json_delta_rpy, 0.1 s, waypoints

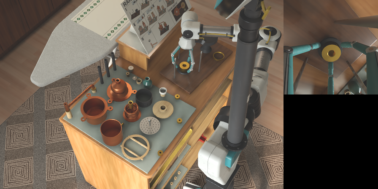R 479 -473 42, -4 13 -99, -4 99 13, 65, tips 0 -39 199, 34 19 200, -34 20 200. Base. Camera -146 678 1615, 37 -45 -81, -81 -58 -4

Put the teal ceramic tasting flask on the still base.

{"arm": {"position": {"x": -0.5, "y": 0.3, "z": 26.0}, "thumb": {"thumb_x": 0.0, "thumb_y": -0.2, "thumb_z": 0.0}, "index": {"index_x": 0.4, "index_y": 0.2, "index_z": 0.1}, "middle": {"middle_x": -1.0, "middle_y": 0.6, "middle_z": 0.1}}, "base": {"forward": 0.0, "left": -0.2, "turn_left": 0.0}}
